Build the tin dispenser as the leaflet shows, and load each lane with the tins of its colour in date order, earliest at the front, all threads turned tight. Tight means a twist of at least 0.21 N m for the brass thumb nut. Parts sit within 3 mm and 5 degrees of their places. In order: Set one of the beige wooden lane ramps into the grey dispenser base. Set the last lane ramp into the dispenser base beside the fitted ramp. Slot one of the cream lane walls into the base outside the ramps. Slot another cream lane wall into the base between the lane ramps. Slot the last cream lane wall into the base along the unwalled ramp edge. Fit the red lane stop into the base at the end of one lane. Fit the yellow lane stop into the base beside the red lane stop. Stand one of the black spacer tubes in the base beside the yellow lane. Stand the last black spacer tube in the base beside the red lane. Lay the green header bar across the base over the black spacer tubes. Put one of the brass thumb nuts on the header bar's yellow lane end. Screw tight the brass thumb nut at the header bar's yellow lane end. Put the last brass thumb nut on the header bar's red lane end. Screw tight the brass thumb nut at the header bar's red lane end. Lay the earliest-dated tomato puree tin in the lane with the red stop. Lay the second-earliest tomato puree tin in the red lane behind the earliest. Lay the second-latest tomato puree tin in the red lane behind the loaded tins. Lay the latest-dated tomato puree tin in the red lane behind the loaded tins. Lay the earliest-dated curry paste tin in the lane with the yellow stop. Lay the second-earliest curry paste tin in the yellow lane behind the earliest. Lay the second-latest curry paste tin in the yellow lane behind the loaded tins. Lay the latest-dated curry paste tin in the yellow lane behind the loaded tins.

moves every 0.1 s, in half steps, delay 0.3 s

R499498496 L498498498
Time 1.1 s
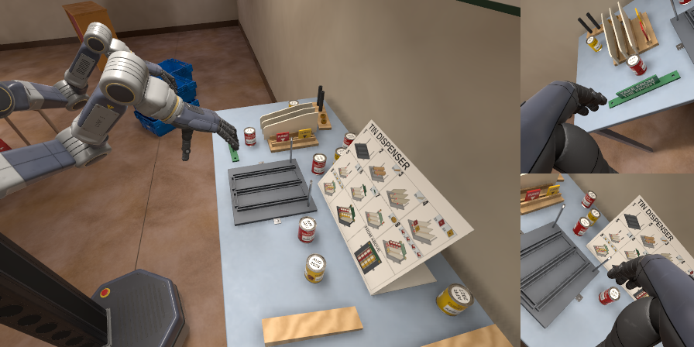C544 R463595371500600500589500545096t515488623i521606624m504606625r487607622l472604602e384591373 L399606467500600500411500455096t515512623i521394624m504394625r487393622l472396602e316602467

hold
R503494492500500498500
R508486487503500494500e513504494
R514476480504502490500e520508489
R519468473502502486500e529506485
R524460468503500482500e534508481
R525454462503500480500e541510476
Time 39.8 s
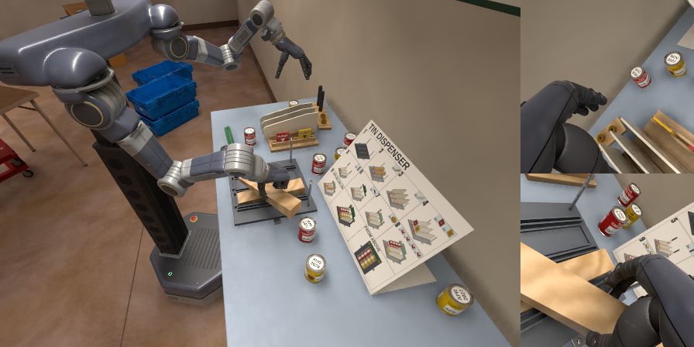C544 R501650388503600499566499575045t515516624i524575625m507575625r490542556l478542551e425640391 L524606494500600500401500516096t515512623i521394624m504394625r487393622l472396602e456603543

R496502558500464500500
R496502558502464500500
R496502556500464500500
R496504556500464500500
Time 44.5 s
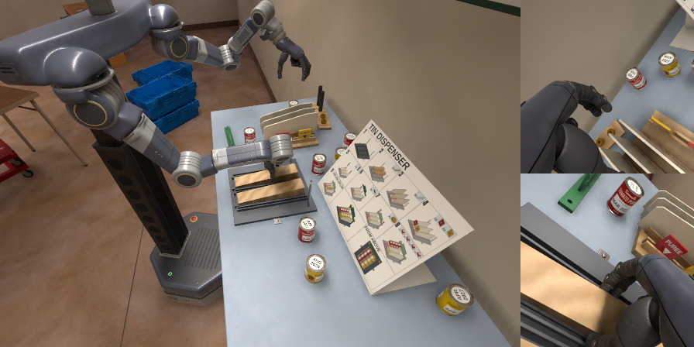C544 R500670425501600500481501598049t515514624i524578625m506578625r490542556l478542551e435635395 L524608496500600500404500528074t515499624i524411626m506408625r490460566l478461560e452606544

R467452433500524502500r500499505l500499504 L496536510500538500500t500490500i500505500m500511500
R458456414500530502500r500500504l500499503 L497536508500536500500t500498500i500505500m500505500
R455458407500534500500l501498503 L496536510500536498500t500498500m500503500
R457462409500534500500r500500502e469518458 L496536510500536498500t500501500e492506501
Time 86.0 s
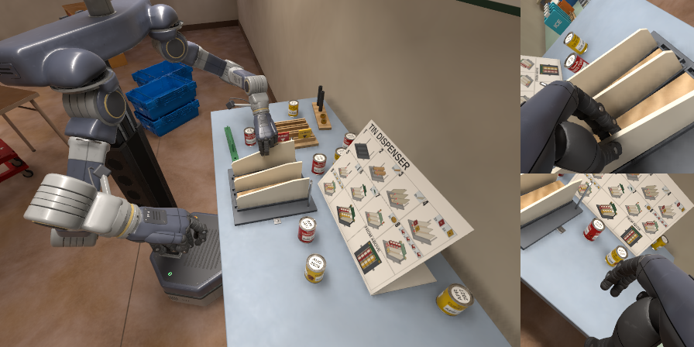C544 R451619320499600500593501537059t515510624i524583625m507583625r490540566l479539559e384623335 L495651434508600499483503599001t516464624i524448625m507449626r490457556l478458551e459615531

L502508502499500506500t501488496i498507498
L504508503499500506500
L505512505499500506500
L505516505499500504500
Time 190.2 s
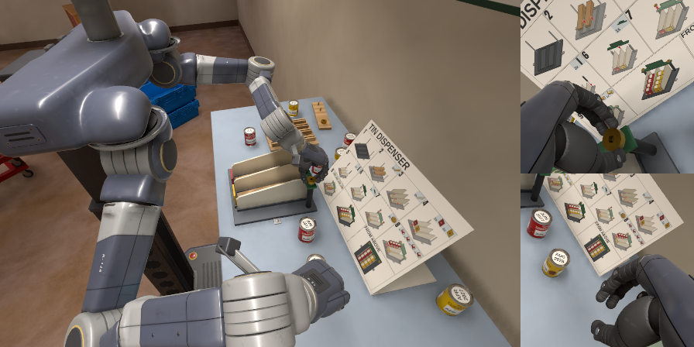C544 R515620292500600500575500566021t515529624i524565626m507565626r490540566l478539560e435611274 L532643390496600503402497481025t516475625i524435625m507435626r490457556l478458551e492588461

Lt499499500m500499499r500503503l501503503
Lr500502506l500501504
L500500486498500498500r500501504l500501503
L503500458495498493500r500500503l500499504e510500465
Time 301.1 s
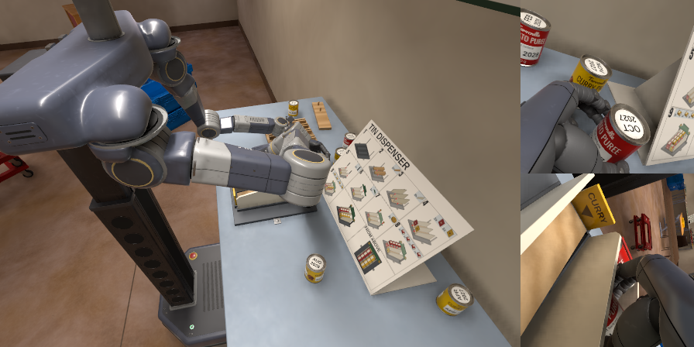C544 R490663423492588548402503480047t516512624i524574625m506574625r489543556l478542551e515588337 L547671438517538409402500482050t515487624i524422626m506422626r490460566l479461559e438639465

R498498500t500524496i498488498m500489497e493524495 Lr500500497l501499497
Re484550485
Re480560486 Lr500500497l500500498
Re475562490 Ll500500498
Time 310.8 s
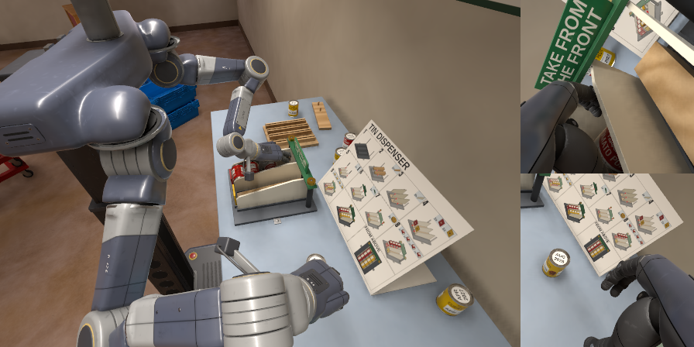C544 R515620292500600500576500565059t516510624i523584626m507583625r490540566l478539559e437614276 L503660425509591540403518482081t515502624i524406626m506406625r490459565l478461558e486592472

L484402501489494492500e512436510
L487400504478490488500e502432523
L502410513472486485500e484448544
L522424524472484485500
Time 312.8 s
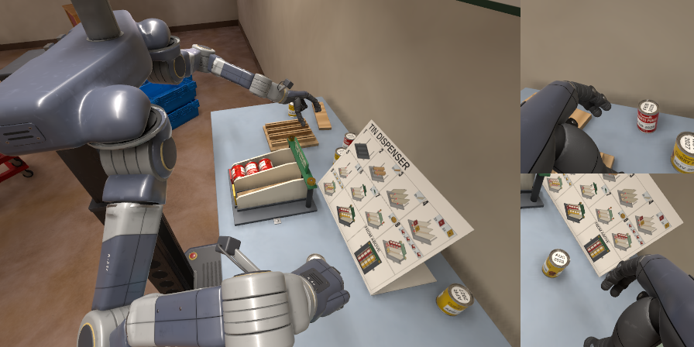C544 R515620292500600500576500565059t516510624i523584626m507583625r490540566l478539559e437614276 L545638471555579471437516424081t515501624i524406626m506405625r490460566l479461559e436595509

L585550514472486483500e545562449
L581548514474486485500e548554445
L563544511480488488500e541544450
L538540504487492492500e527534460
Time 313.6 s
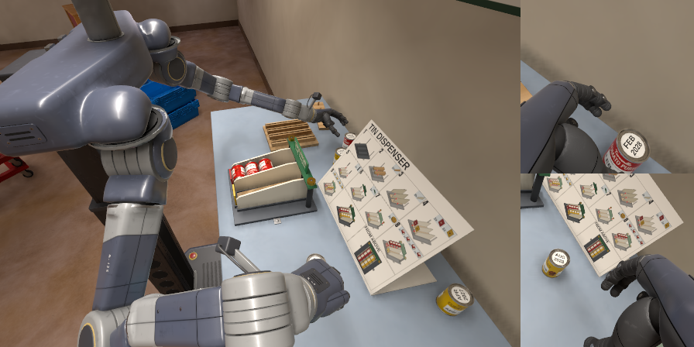C544 R515620292500600500576500565059t516510624i523584626m507583625r490540566l478539559e437614276 L576657477572556460451500413081t515501624i524406626m506405625r490460566l479461559e451616492

hold
hold
hold
L498498500
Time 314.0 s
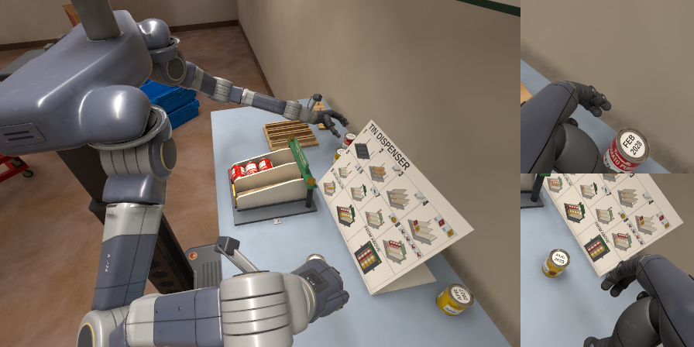C544 R515620292500600500576500565059t516510624i523584626m507583625r490540566l478539559e437614276 L576657476572556460452500412081t515501624i524406626m506405625r490460566l479461559e451616492

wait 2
L507516493t500495500i500504500m500505500
L516536487
L521548483i500504500m500505500
L523550486498500500500t500496500i500504500m500505500
L520542487t500496500i500504500m500505500
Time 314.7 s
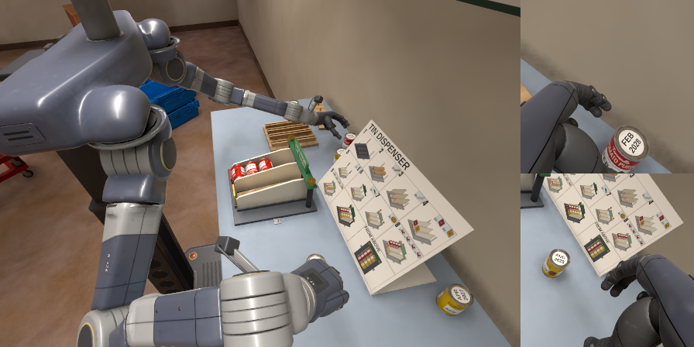C544 R515620292500600500576500565059t516510624i523584626m507583625r490540566l478539559e437614276 L578661475572556460452500412074t515498624i523409626m506409625r490460566l479461559e453618488

L518530489t500496500i500504500m500505500
L509516493t500496500i500504500m500505500
Lt500496500i500504500m500505500
Lt500496500i500504500m500505500
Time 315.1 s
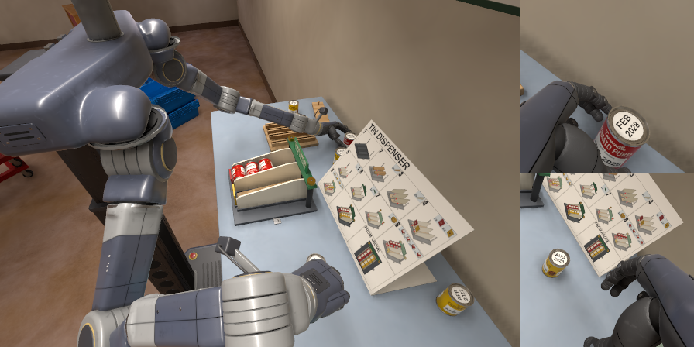C544 R515620292500600500576500565059t516510624i523584626m507583625r490540566l478539559e437614276 L583671472572556459451499413065t515494624i523413626m506415625r490460566l479461559e459622480

Lt500496500i500504500m500505500
Lt500496500i500505500m500505500
Lt500496500i500505500m500505500
Lt500496500i500505500m500501500
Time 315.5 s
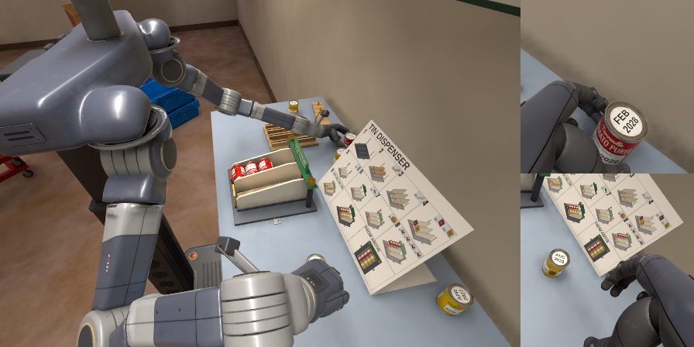C544 R515620292500600500576500565059t516510624i523584626m507583625r490540566l478539559e437614276 L584672471572556460452499412055t515489624i523418626m506420626r490460566l479461559e459622479

Lt500501500i500505500
Lt500499500i500501500m500502500
Lt501491499i500504499m500506498r500500499l500500499
Rt499496500i500504500m500505500 Lt501481498i499507499m500509498r500500497l500500497
Rt499489500i500511500m500512500 Lt502476496i499510498m500511497l501500497
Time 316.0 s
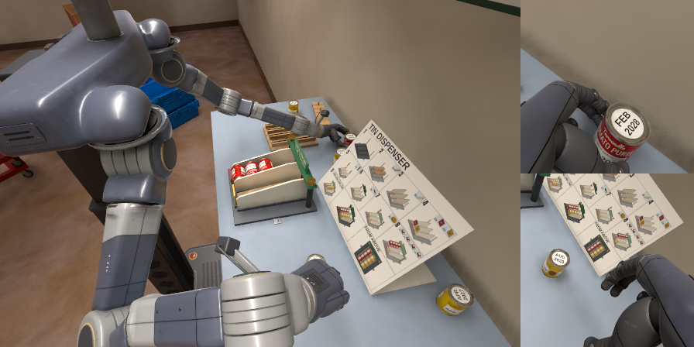C544 R515620292500600500576500565059t516510624i523584626m507583625r490540566l478539559e437614276 L584672471572556460452499412051t515489625i524423626m506423626r490460566l479461559e459622479

Lr500500497
Rt500493500 Lt502477496i499512498m500512497r500500497l501499498
Ll500500498
Lr500500497l500500498
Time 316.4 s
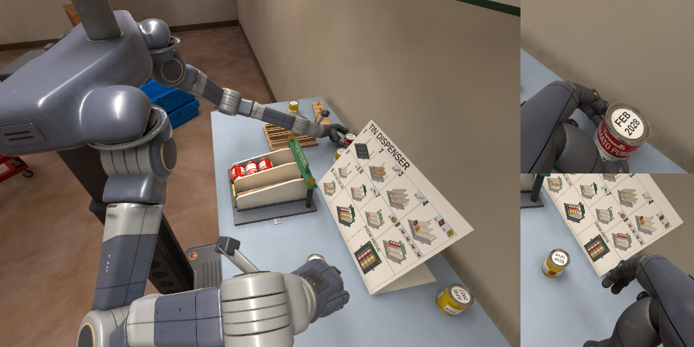C544 R515620292500600500576500565077t515501625i523593626m507593625r490540566l478539559e437614276 L584672471572556460452499412047t515486624i523423625m506424625r490460563l479461556e459622479

R500498502 L498494502r500500497l500500498
R508496501502504498500 L498474502e503484519
R520496501508510499500 L494450499502502500500r500499497l500499498e498472534
R538506504514520498500 L466438496511506506500e482464556
R552518507519526495500 L439436490522510514500e468456568
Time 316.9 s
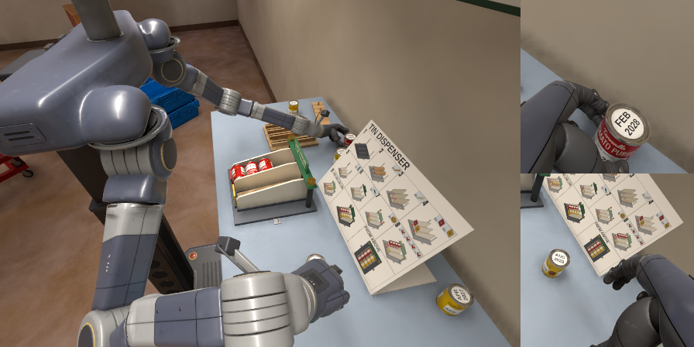C544 R516620292500600501576500565081t515499625i523594626m507595625r490540566l478539559e437614276 L584671471572556460452499412047t515486624i523424625m506425625r490460559l479460554e459621481

R556524505521528495500e526532525 L423440485527512519500r500499499l500499499e467450565
R556524505523530496500e532542536 L420444482529514519500e471444560
R554526505523530496500e528540537 L421446485529516519500e479440553
R554524505521530495500 L423446485529516521500r500499499l500499499e484436546
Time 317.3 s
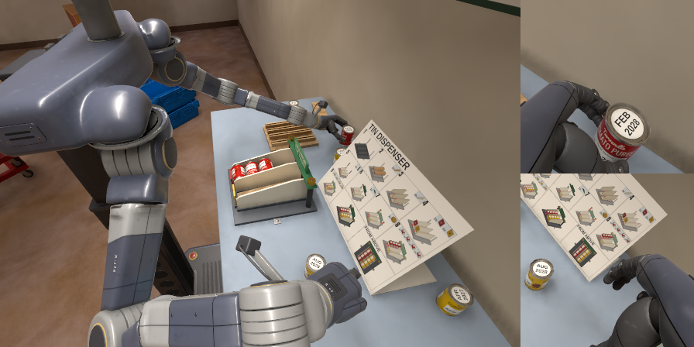C544 R526622294503599513585491551081t515499625i523594626m507595625r490540566l478539559e442618279 L575658470566565463447506415047t515486624i523424625m506425625r490459557l478460552e453612494

R552522505521530494500 L424446483529514521500e489434539
R550524506521530494500 L424446483529514519500e492432533
R550524506521530495500 L424446483529514519500e497430528
R548524504521528495500 L424446483527514519500e500428522
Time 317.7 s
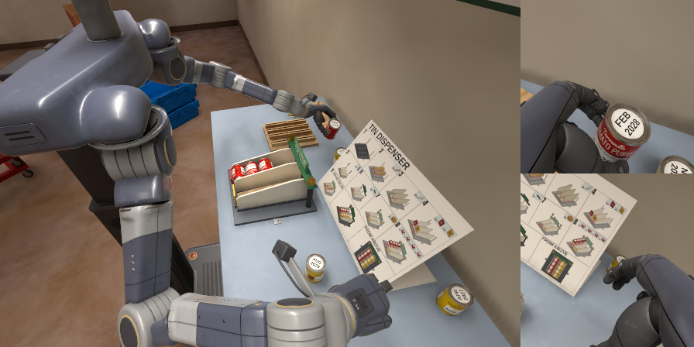C544 R539628295510595529594482528081t515499625i523594626m507595625r490540566l478539559e447626287 L557647466551581473437515424047t515486624i523424625m506425625r490458556l478458551e448599504

R548522504521528495500 L424448481527514519500e506428515
R548522506521530495500 L427450477529514519500
R544518505519528495500e523528546 L436458473527514519500
R540514505517524495500e542538576 L446464471524512516500
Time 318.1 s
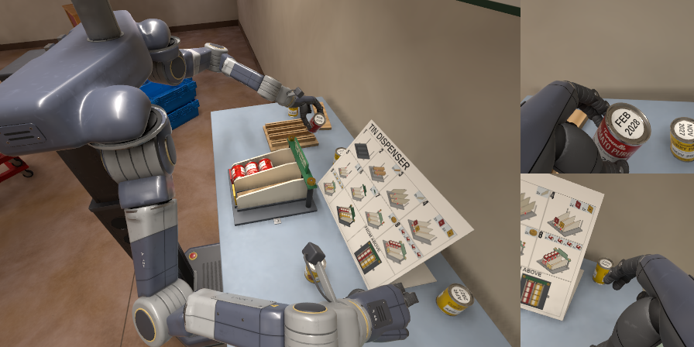C544 R551633297520589541597476503081t515499625i523594626m507595625r490540566l478539559e449630292 L540636463537592487427520435047t515486624i523424625m506425625r490458556l478458551e448584509

R536516504517522495500e553538592 L453470468522510514500
R534520506517522497500e551528592 L455476464520510514500
R532518505515522496500e547518583 L458480460520510514500
R530516503515522496500e545508579 L461484457520510514500
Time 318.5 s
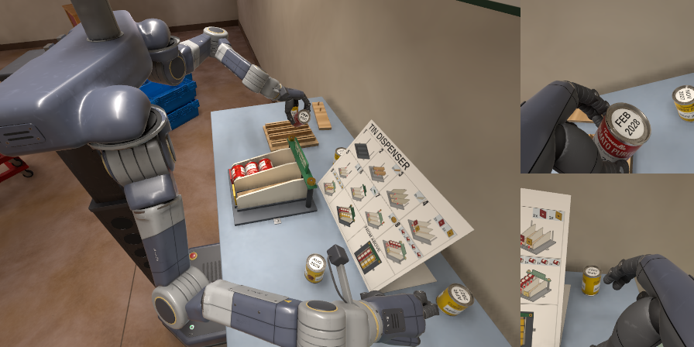C544 R561637298532581549595475480081t515499625i523594626m507595625r490540566l478539559e457637307 L526628457523597503418521446047t515486625i523424625m506425625r490458556l478458551e453573508

R532516501515522496500e546502575 L462488449520508514500
R534516504517520497500e546496573 L465492445520508514500
R538516504517522497500e548488573 L466498439522510516500e579472428
R542518505519526497500e548482573 L465504433524512516500e585450409
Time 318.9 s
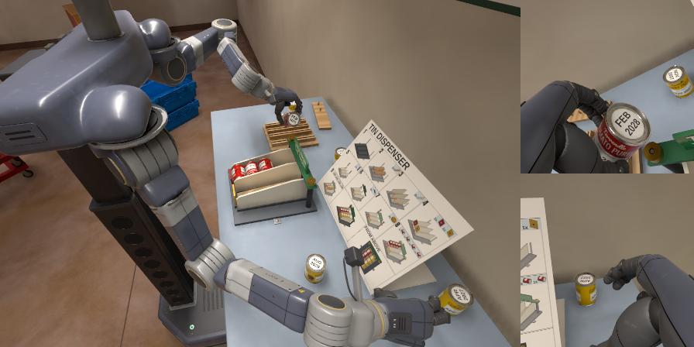C544 R570641300542574552589477461081t515499625i523594626m507595625r490540566l478539559e467640325 L516624449513598517413520456047t515486625i523424625m506425625r490458556l478458551e466568501

R546522506521528495500e548474573 L467514433526512517500e579446392
R547524508521528495500e551466572 L470526440527512519500e566456386
R551526509521530495500e552460566 L474540449527514519500e551470389
R553526509523530496500e551456557 L482554464525514519500e538482397
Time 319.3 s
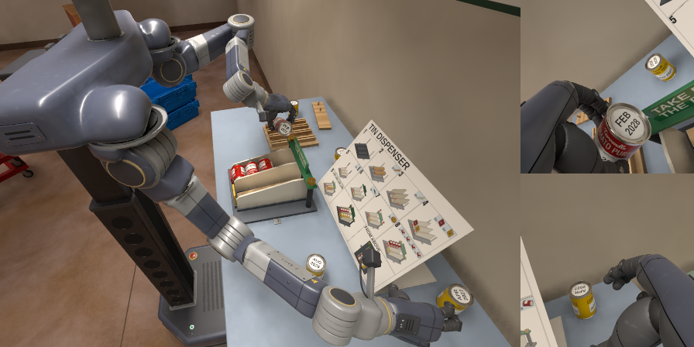C544 R579645301553565554580481443081t515499625i523594626m507595625r490540566l478539559e478636341 L509625435504594533407516466047t516486625i523424625m506425625r490458556l478458551e484559481

R555526511523530498500e549454545 L489560480522510516500t500477495r499499500e526498419
R555526511521528497500e543454532 L495554491513506508500e516518452
R547526510517524497500e537458521 L496538499505504505500e510522479
R529526507511516498500e529468509 L498516502
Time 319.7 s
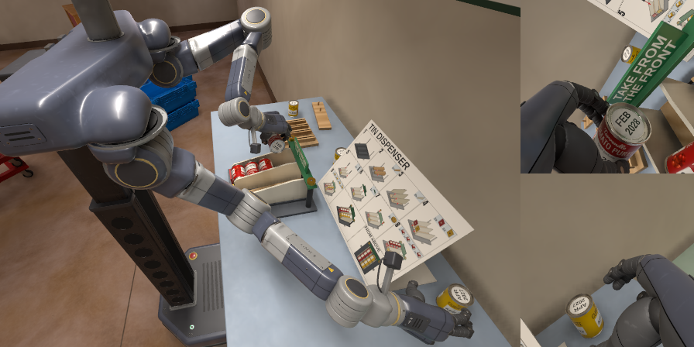C544 R592651302567554551565491424081t515499625i523594626m507595625r490540566l478539559e489627354 L504635426496585552403508478047t516486625i523424625m506425625r490458556l478458551e494555459

R513520504504510499500e518480503
L496498499
hold
R498498500500500500500
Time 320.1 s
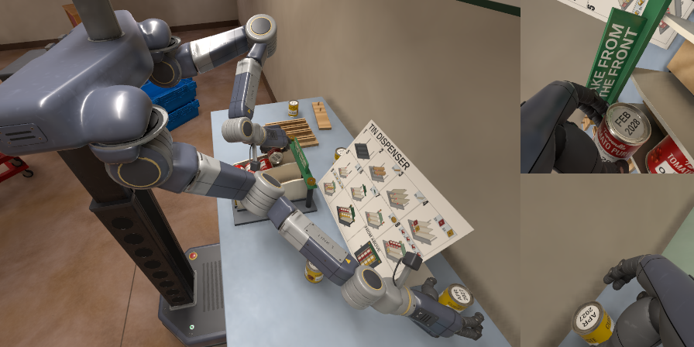C544 R602657304575547546553499415081t515499625i523594626m507595625r490540566l478539559e495620357 L504642426494582556402506481047t515486624i523424625m506425625r490457556l478458551e495558456

R498498502
L502502502
L508512503
L510524504502500500500
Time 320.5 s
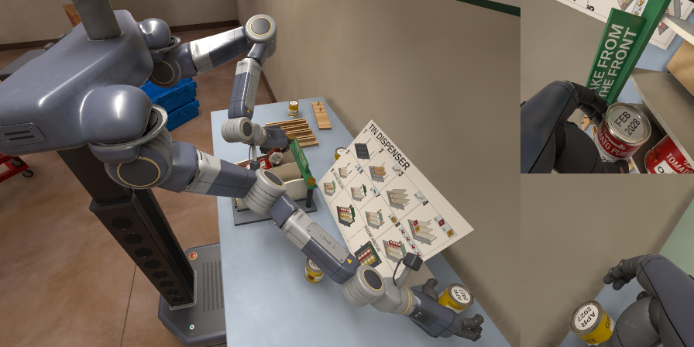C544 R602658304576547545551500414081t515499625i523594626m507595625r490540566l478539559e495619357 L504642426494583556402506481047t515486624i523424625m506425625r490457556l478458551e495558456

L506534501
L506540501
L504538503e503522492
L502528502e502518490
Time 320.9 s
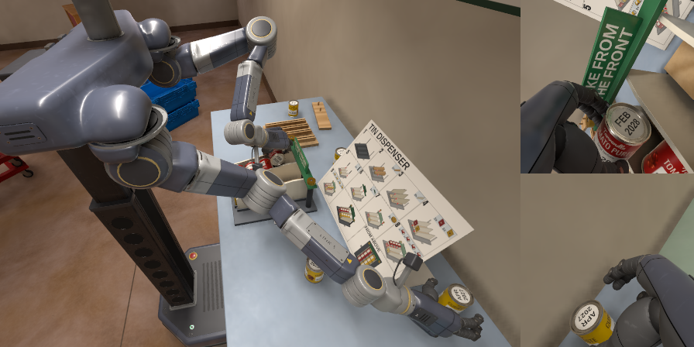C544 R602658304576547545551500414081t515499625i523594626m507595625r490540566l478539559e495619357 L506646426494582557402506481047t515486624i523424625m506425625r490457556l478458551e496562455

L500512500e501508496
hold
hold
hold
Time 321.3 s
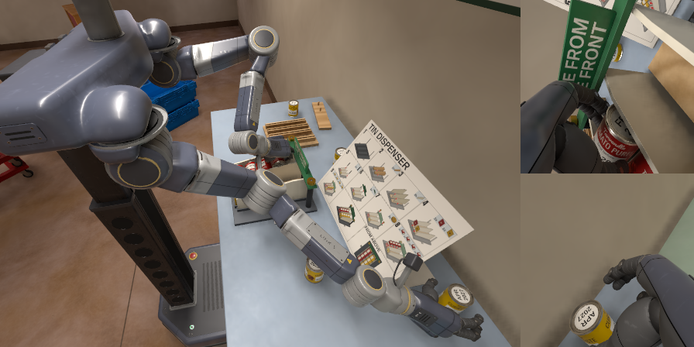C544 R602658304576547545551500414081t515499625i523594626m507595625r490540566l478539559e495620357 L507653427494582557402506481047t514486624i523424625m506425625r490457556l478458551e496566453

hold
hold
Lt503477496e498522514
Le494542534
Le490554535
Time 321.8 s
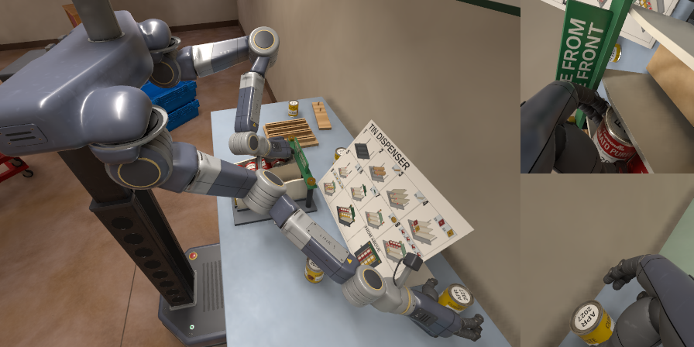C544 R602658304576547545551500414081t515499625i523595626m507595625r490540566l478539559e495620357 L507653426494582557402506481047t514486624i523424625m506425625r490457556l478458551e496566453

Lt503478496i499510498m499511497e488554533
R498492500502496498500 L498500502t501489499i500505499m500505499e490540523
R501486496503492496500 Lt499500500i500499500m501500500
R501488492505486493500 Lt500502500i500499500m500498500
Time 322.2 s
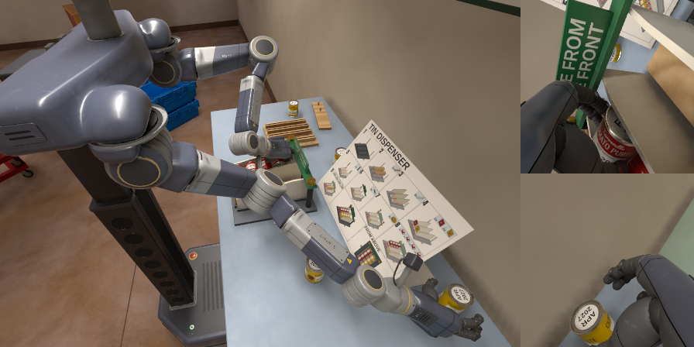C544 R602658304576547545551500414081t515499625i523595626m507595625r490540566l478539559e495619357 L507653426494582557402505481047t514486624i523424625m506425625r490457556l478458551e495576460

R502496490508478489500 Lt500503500i500497500m500497500
R502506490508480489500 L496486501t500504500i500497500m500497500
R499514494505488493500 L494464501t500505500i500497500m500497500e502472502
R498510500503494496500 L494444509498500500500t500502500m500496500r500501501l500501501e499450516
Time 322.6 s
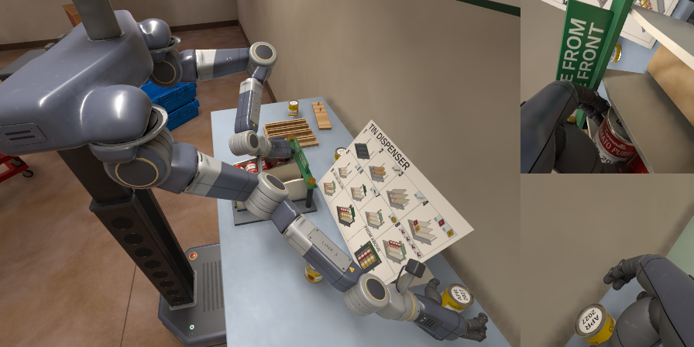C544 R603656303572542555561500421081t515499625i523594626m507595625r490540566l478539559e497620350 L507653426494582557402506481051t514487624i524421625m506422626r490457556l478458551e494578462

R496504501e502500490 L497428520496502499500t501499500r500500503l501503503e490442535
L498434546490508500500r500501504l500501504e469438576
L501454579483514503500r500501507l501502504e435438621
L501468600481518505500l501501505e400436643
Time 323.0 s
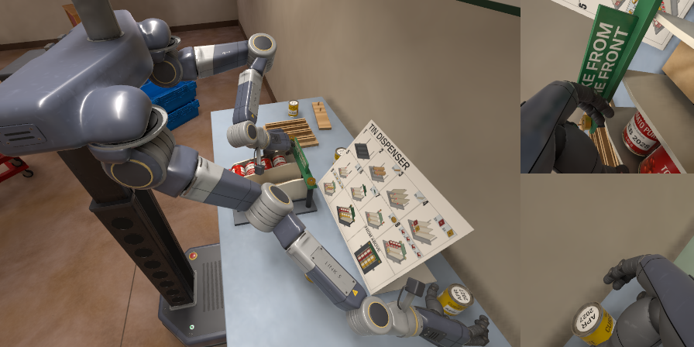C544 R603659302570537561565500424081t515499625i523595626m507595625r490540566l478539559e498620344 L507642428494583555402505481058t514491624i524418625m506418626r490458557l478459552e493569466

L499472603479518503500r500501504l500500503e371438636
L493476598479516503500r500501503l500499503e344462628
L488478591481516503500t500499500r500500502l500500502e325500612
L489476589481516503500r500500501e313510586
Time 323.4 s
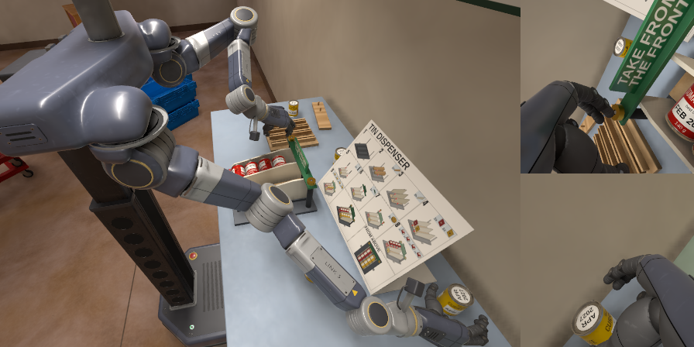C544 R603658303570537561565500424081t515499625i523595626m507595625r490540566l478539559e498620344 L507634447498590544400501493057t515490624i524418625m506417626r490459564l478461557e472555494

L486476595481518503500r500500501e308500552
L483476599479518503500e320498520
L482476594479516503500e353482495
L482476592481516503500e385490484
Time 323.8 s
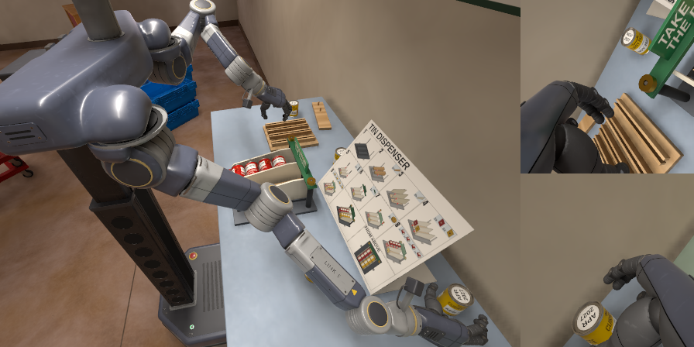C544 R603658303570537561565500424081t515499625i523594626m507595625r490540566l478539559e498620344 L505629467500595530400498507056t515489624i524418625m506417626r490459566l478461559e431554513

L483474588483516503500e409516486
L483476586481516503500
R500498500 L481478586481518503500
L480480584481518503500
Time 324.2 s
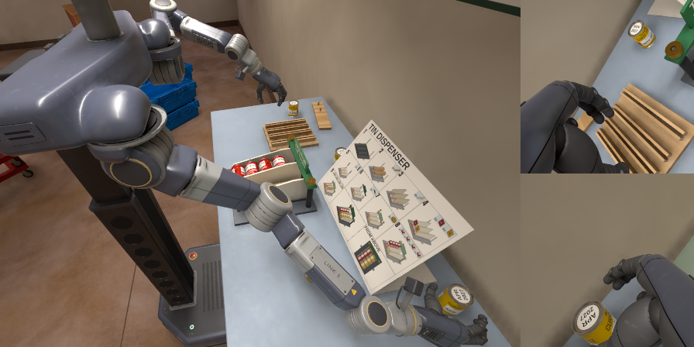C544 R603659303570538561565500424081t515499625i523594626m507595625r490540566l478539559e498620344 L501624487501599515402498519056t515489624i524418625m506417626r490460566l478461559e403554511

L483486564486514502500
L487496540492510501500e502526502
L493500519496506501500e506510503
Le506502503
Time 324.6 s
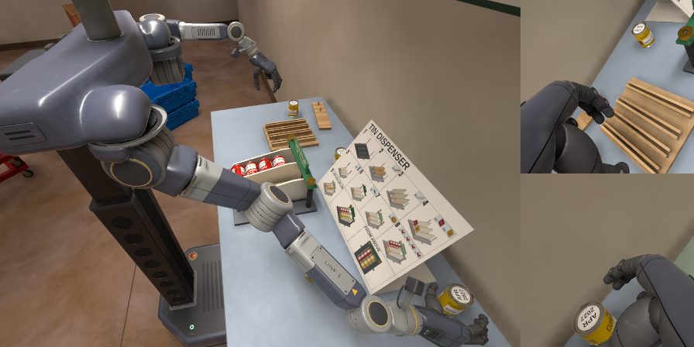C544 R603658303570538561565500424081t515499625i523594626m507595625r490540566l478539559e498620344 L497620505501600502405500530056t515489624i524418625m506417626r490460566l478461559e396565510

Re502502498
Le504496501
hold
hold
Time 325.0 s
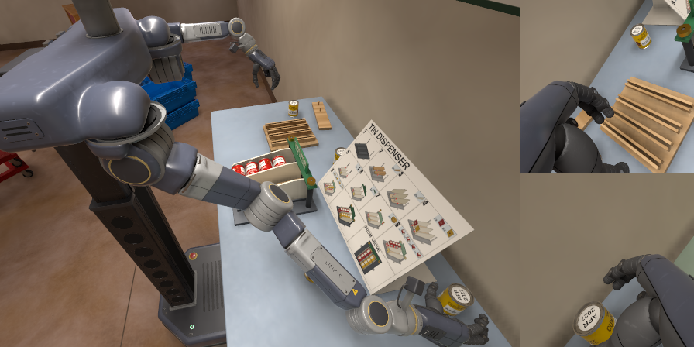C544 R603658303570537561565500424081t515499625i523594626m507595625r490540566l478539559e498619344 L497620508500600499405500533056t515489624i524418625m506417626r490460566l478461559e396567510

hold
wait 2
R497500495
hold
hold
